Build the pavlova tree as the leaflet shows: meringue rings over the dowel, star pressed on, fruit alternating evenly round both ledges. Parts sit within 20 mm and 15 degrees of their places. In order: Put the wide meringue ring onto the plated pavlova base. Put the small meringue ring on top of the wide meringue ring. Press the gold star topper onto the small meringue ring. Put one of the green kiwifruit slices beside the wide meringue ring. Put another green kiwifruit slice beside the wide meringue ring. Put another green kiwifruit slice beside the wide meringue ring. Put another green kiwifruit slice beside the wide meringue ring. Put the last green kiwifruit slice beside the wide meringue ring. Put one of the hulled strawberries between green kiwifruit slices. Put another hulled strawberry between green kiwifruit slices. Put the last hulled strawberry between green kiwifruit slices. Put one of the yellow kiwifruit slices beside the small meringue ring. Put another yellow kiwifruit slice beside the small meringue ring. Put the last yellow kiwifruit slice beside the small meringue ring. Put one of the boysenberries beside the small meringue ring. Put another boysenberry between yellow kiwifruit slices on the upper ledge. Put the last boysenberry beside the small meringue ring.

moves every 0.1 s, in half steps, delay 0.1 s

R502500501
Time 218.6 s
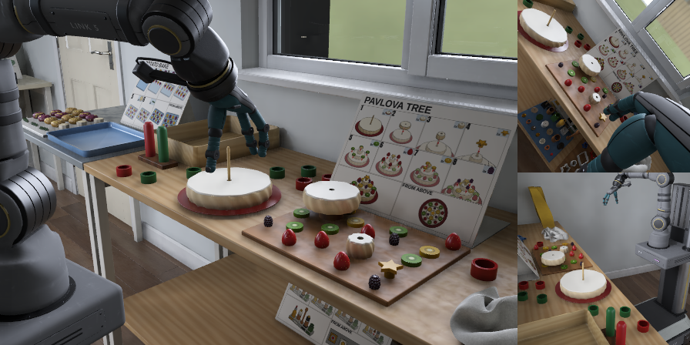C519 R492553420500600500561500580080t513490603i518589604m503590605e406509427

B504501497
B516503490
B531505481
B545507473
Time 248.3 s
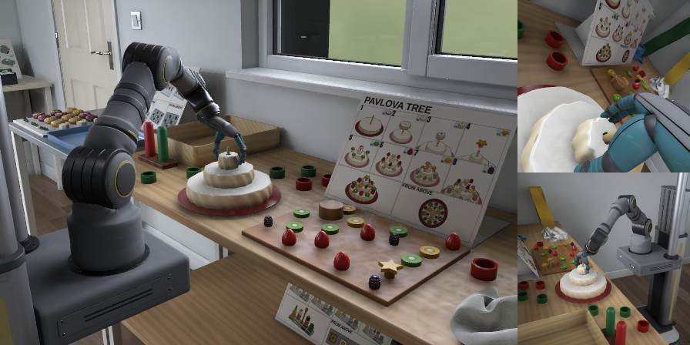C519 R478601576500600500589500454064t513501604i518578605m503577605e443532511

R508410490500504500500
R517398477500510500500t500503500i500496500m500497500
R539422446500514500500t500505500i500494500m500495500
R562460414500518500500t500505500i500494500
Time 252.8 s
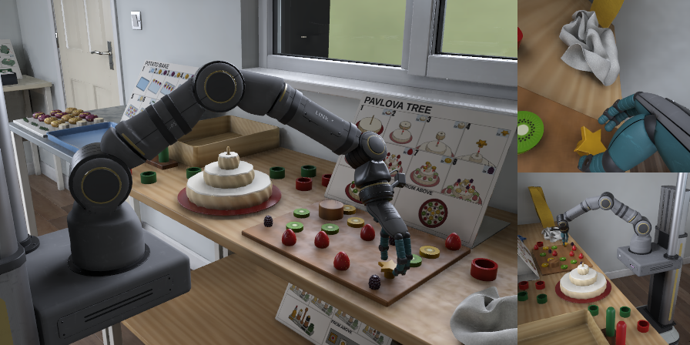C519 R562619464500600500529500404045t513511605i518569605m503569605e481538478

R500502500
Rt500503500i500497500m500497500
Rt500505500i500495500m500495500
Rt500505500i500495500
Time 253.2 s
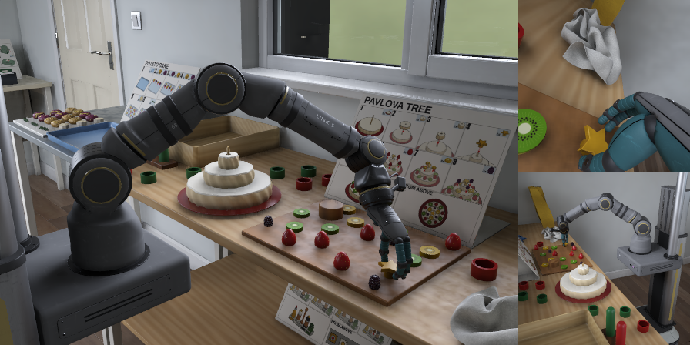C519 R562620463500600500529500404043t513512605i518568605m503567605e482539479

Rt500505500i500495500m500495500
Rt500504500i500495500m500495500
Rt500504500i500495500m500495500
Rt500504500i500495500m500495500
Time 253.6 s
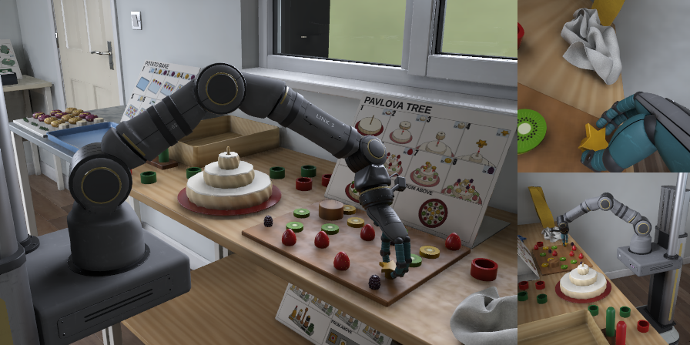C519 R562620463500600500529500404031t513517605i518561605m503561605e482539479

Rt500504500i500495500m500495500
Rt499500500i500495500m500495500
Ri500495500m500495500
Ri500494500m500494500
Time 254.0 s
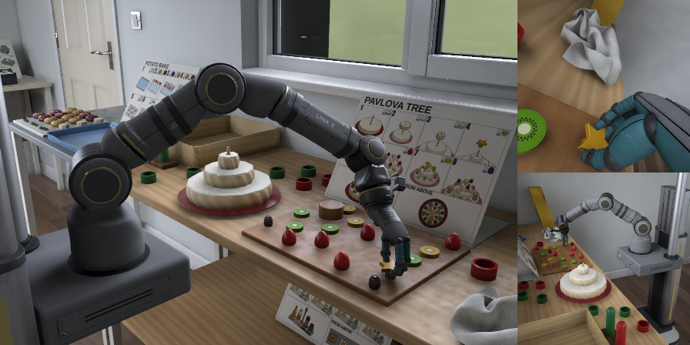C519 R562620463500600500529500404027t513517605i518557606m503557606e482539479

Ri500494500m500494500
Ri500493499m500493499
Ri500492499m500493499
Ri500492499m501493499
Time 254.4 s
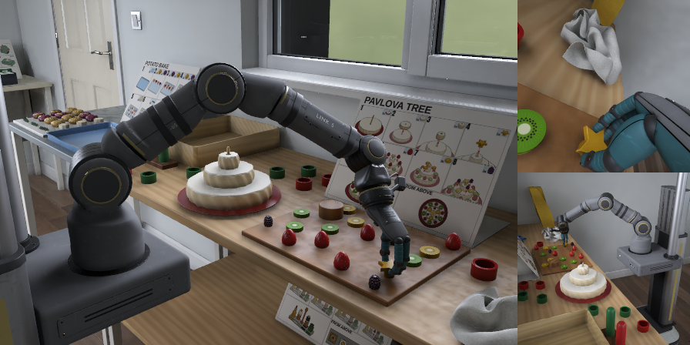C519 R562620463500600500529500404025t512514605i518552606m503552606e482539479

Rm501493499
Ri499492499m501492499
Rt501505499
Rt501514498i499493497m500495497
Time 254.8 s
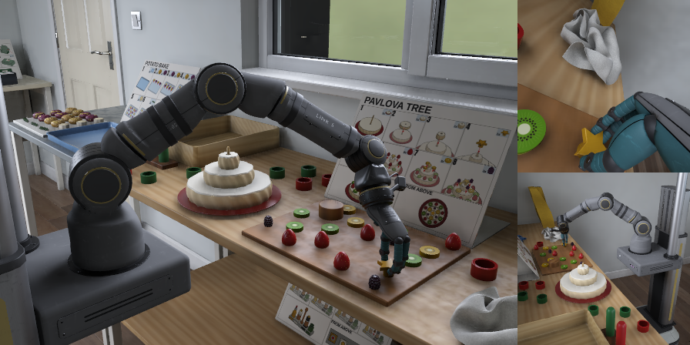C519 R562620463500600500529500404024t512512605i519548607m503548607e482539479

Rt502524495i499488494m500494495
Rt502530493i498485493m501492495
hold
Rt502524495i498488495m501492497
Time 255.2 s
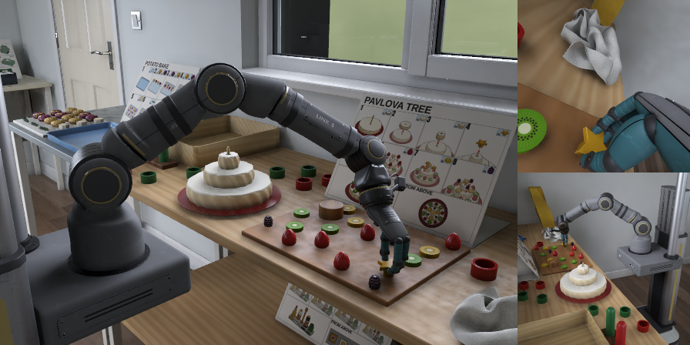C519 R562620464500600500529500404021t512514605i517547606m503549606e482539479

Rt502521496i500488496m500493497
Ri500488495
Rm501492496
hold
R497488503
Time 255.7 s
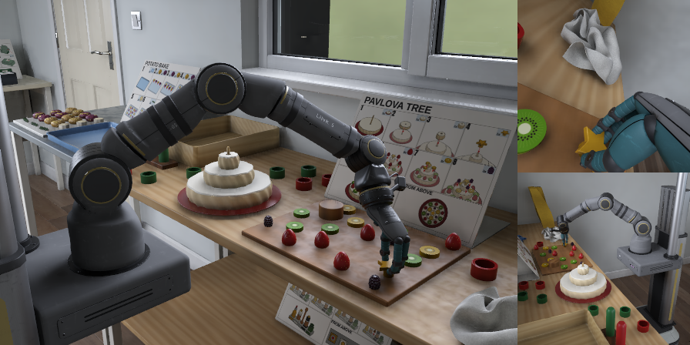C519 R562620463500600500529500404021t512514605i517548606m502549606e482539479

R495468509
R480450527500496500500
R458442555500492500500
R440444582500486500500
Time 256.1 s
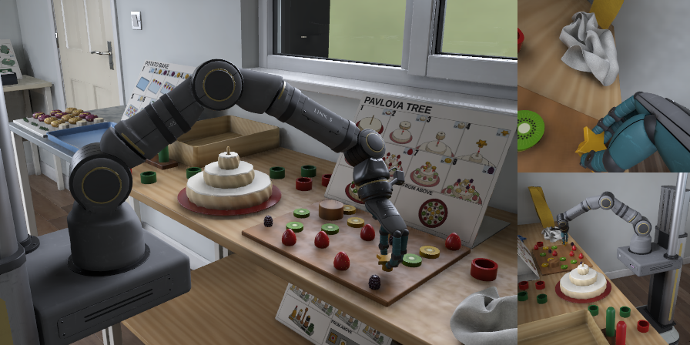C519 R561616465500600500529500404021t512514605i517548606m503549606e480536479

R427452599500484500500t501522495i499487495m501491496
R422458606501482503500t502524494i499485494
R420464607501480503500t502526493i499484493m501490495
R419466609499478502500
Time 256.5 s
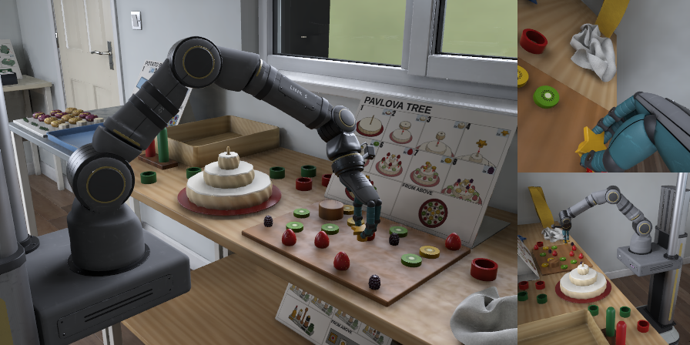C519 R549607480501600500538500407021t512515605i517548606m502549606e469526483

R419468609499478502500
R419468609499478502500e451472505
R419468609500476500500e456478503
R419466609500476500500
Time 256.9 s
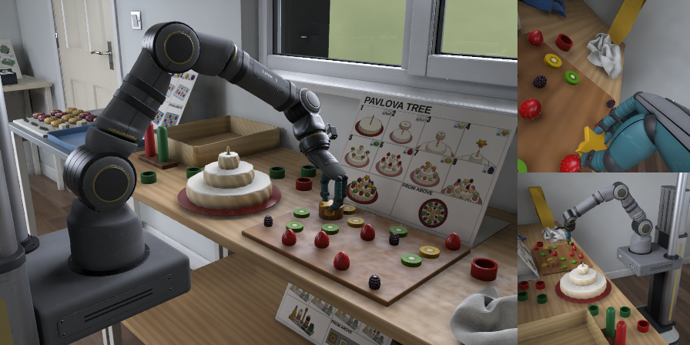C519 R535602499500600500550500413021t512515605i517548606m502549606e459520485

R419468609500476500500
R421468609501476503500
R422468608501474503500t501522494i500486494
R420468607499474502500t500519496i500488495m502491496
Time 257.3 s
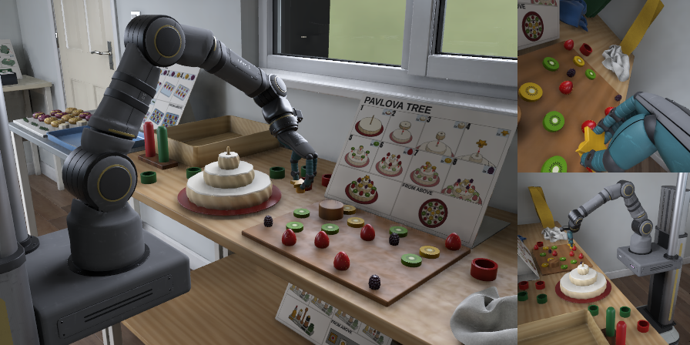C519 R521596518501600500562500421021t512515605i517548606m502549606e452518486

R419468609500474500500
R419468609500476500500
R421468609502476501500
R422468608499478502500t502520496m501492497
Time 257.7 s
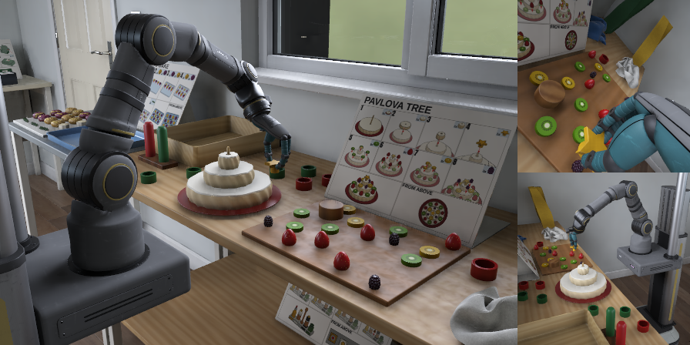C519 R508591537501600500573500432021t512514605i517548606m502549606e448518489

R422468608500478500500
R420470607500480500500
R423472604502482501500
R428478597502484501500m502492496
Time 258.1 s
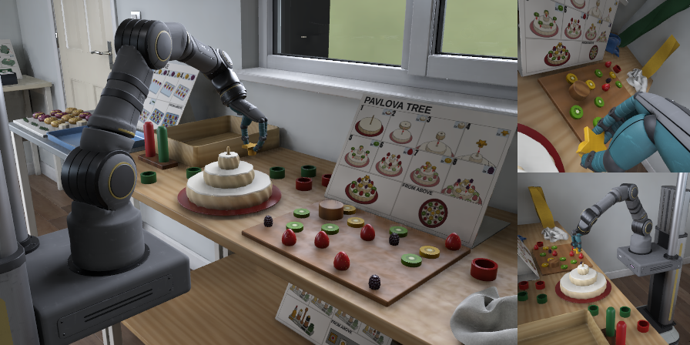C519 R494585555501600500581499442021t512514605i517548606m502549607e445521496

R436486585502486501500t502522495i500487495
R449498569500488500500t503525494i499486494m502491495
R462508552t503527493i499485493m501490495
R475512533500494500500
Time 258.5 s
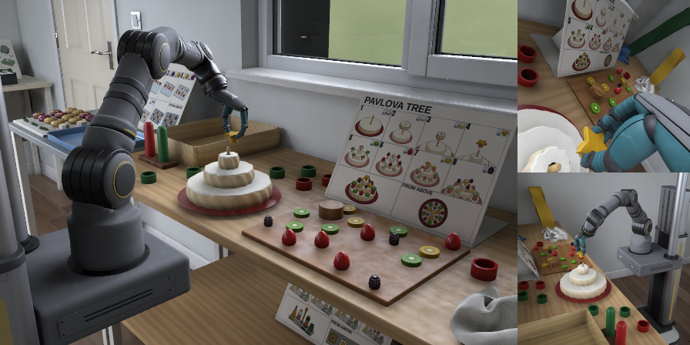C519 R482582571500600500586500449021t512515605i518547606m503549606e443527505

R487510517t502523495i499487495m501491496
Rt502519496i498490496m501492497
R502500501
hold
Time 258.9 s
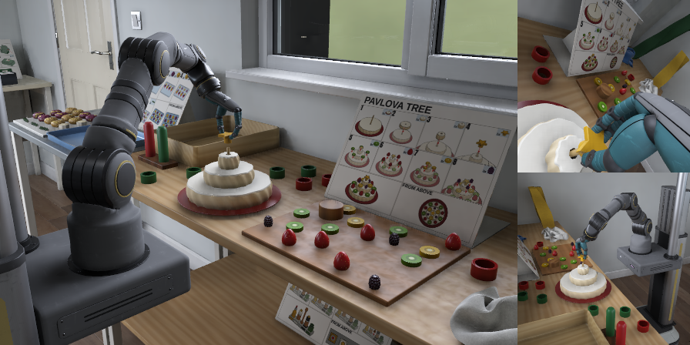C519 R479584575500600500587500451020t512515605i519547606m503549606e442530508

hold
hold
R501500496
R500504496
R500506496
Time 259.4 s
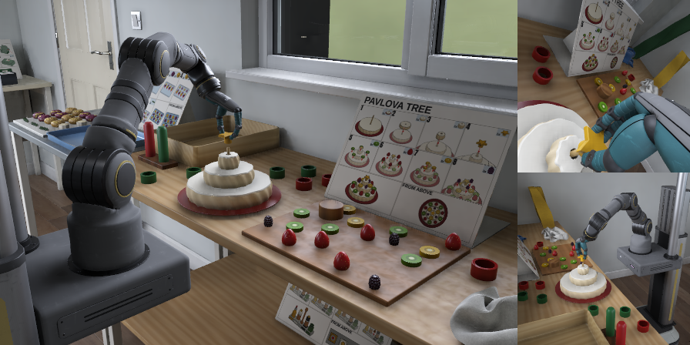C519 R479584575500600500587500451020t512515605i519548606m503550607e442530508

R499508497
R501510498
R501512498
R503512499
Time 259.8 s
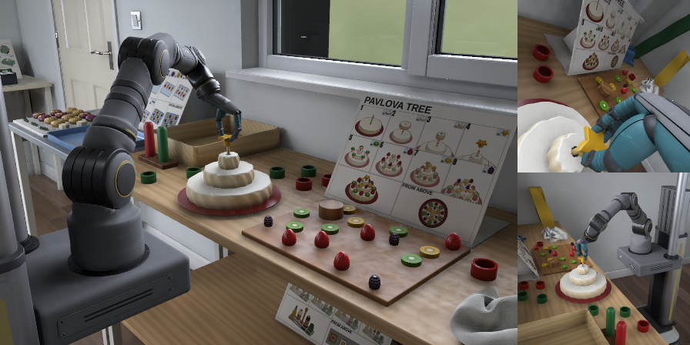C519 R479586575500600500587500451020t512515605i519548606m503550607e442529508

R503510499
R503510499
R501510498
R501508498
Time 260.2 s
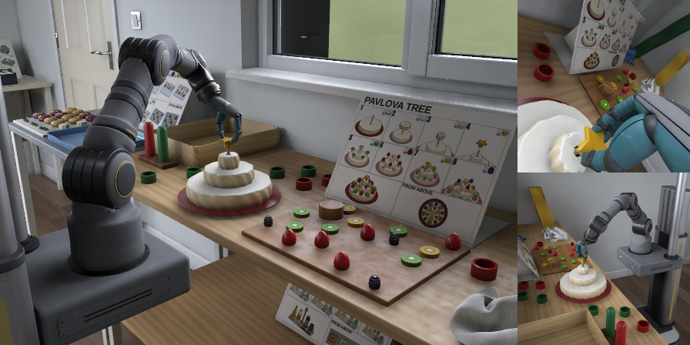C519 R479588575500600500587500451020t512516605i519548606m503550607e442530508

hold
hold
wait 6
R501502498
R501506498
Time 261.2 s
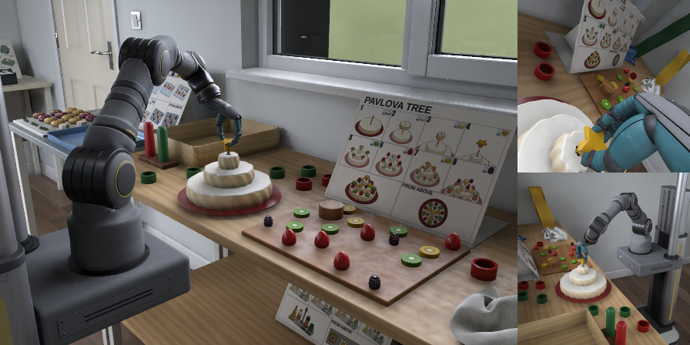C519 R479589575500600500587500451020t512516605i519548606m503550607e442530508

R501510498
R503512499
R501512498t502520495i497488495m501491496
R501512498t502522494i497486494
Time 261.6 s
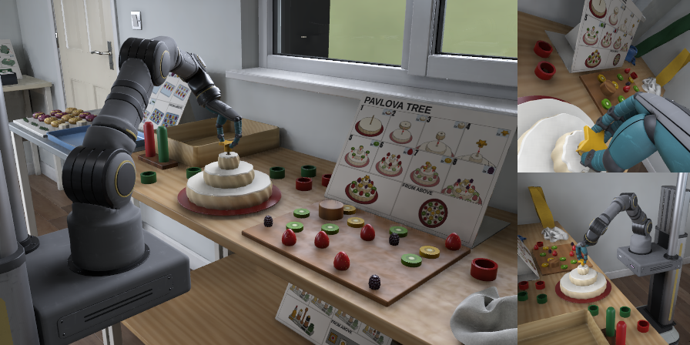C519 R479590575500600500587500451020t513515605i519548606m503549607e442530509

R501516498t502524494i498485494m501490496
R501518498t502526493i499484493m501490495
R501518498
R501516498t501525493
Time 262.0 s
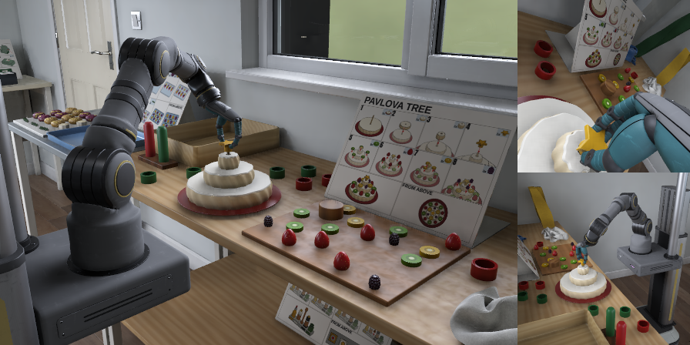C519 R479591575500600501587500451018t514516604i521547605m503548606e442530509

R501504498
R503496499
R503494499
hold
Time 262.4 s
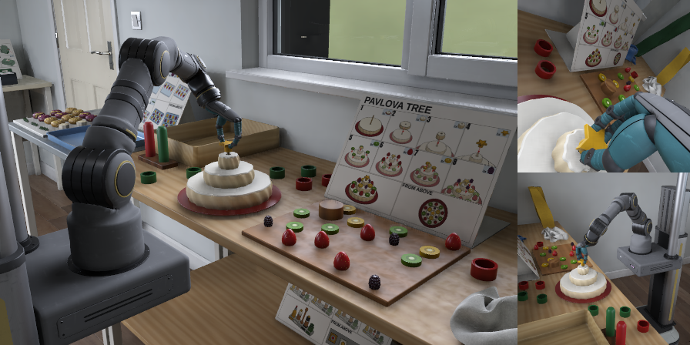C519 R479591575500600500587500451018t514516604i522547605m503547605e442530509

R503496499500500500500
hold
hold
R503494499
R503492499
hold
hold
R503492499
Ri495484492
hold
hold
R501498496
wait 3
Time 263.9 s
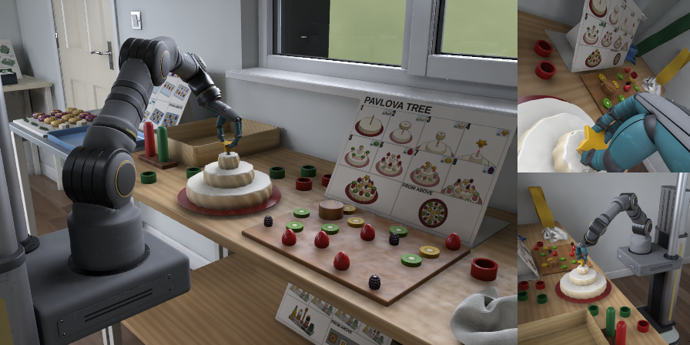C519 R479590575500600500587500451019t513516604i520547605m502548606e442530509

R501498498
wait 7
Rt501520495i497486494m501493497
Rt500508499i499495498m501497499
Rt500499500i500501500m500501500
Rt500499500
Rt500498500i500501500m500502500
Rt500498500i500502500
Rt500496499i500506499m500506499
Rt500493500i500516499m500515499
Rt500493500i500521499m500521498
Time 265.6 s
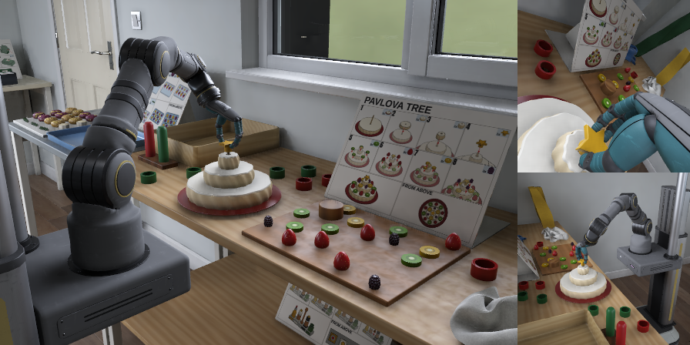C519 R479590575500600500587500451028t513512604i520553605m502553606e442530509

Rt500497500i498514500m501513499
Rt500502500i498505500m501505500
Rt500504500i498499500m501499500
Ri499498500
hold
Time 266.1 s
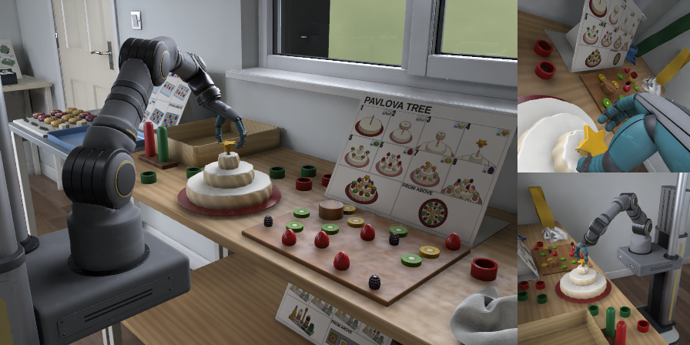C519 R479590575500600500587500451046t513510604i518568605m503568605e442530509

Rt499501500
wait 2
R503476499
R503452497
R501436496
R501438496
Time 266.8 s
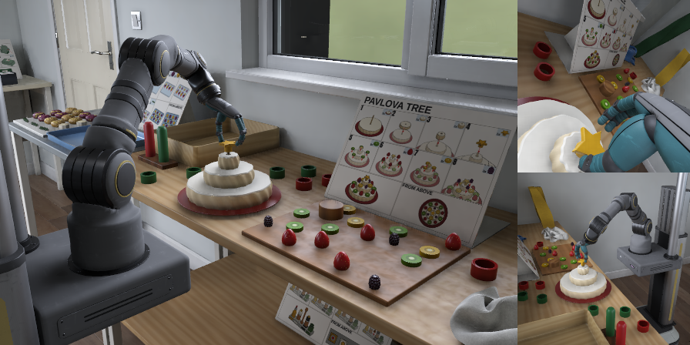C519 R479587575500600500587500451044t512511604i518567605m503568605e442530508

R501456498
hold
hold
hold
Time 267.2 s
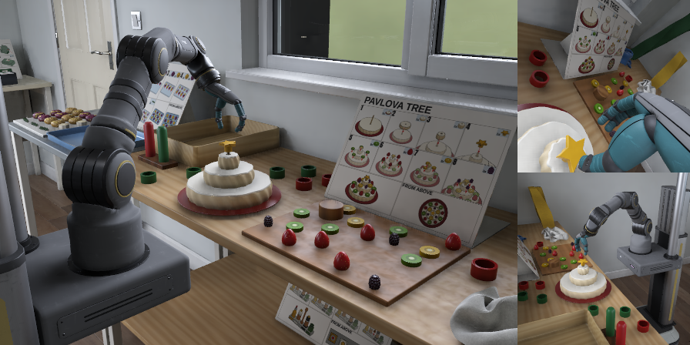C519 R479579575500600500587500451044t512511604i518567605m503568605e441529507

hold
Ri500501500m500499500
Rt500495501i499506501m500491497
Rt500487501i497514501m501479485
Rt501482499i496518499m502473469
Rt500484498i496515498m502478466
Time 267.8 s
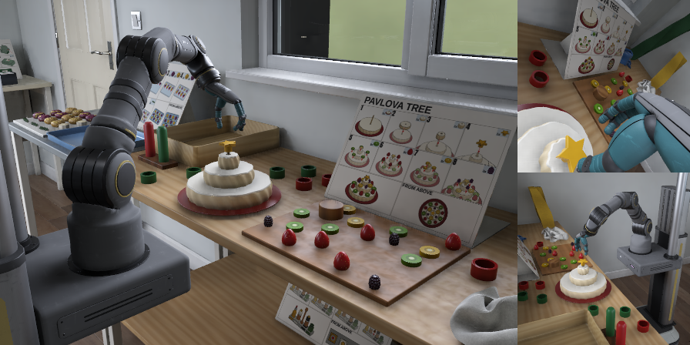C519 R479579575500600500587500451047t512506605i517574606m503558600e441529508

Rm501489476
Rt500495499
Rm500499495
Rm500500496
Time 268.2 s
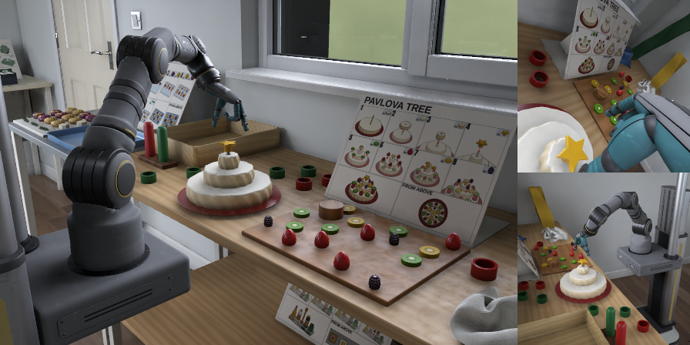C519 R479579575500600500587500451059t512490603i513589604m505536567e441529508

R506488496500502500500t500505501i500495501
R512470490500504500500t500510501i500490501
R529468474500510500500t500512501i500488501
R552490453500516500500t500512500i500487500
